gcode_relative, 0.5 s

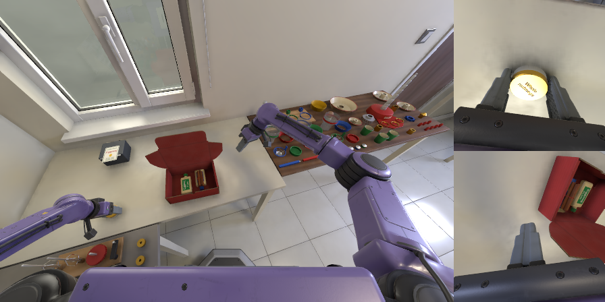R 580 -61 169, -9 46 -88, -62 67 41, 0. L 333 518 16, 22 5 -97, -22 97 0, 53. Base. Head 0 52. Camera 126 0 723, 62 0 -78, 0 -100 0

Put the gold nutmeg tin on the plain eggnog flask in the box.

T2 G91 G1 X0.0 Y0.2 Z69.3 A0.0 B0.0 C0.0 S42.6
